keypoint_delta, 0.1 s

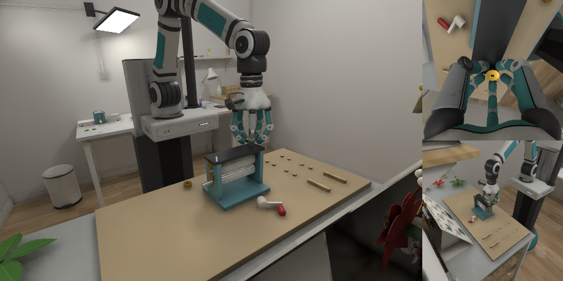R 105 209 583, 0 100 0, 10 0 99, 32, tips 0 -24 146, 22 -7 147, 14 20 147, -14 20 147, -23 -7 147. Base. Camera 373, -2 34 94, 100 6 0

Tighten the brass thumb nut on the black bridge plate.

R499500500524500507481500493t500500500i500500500m500500500r500500500l500500500 B500500500
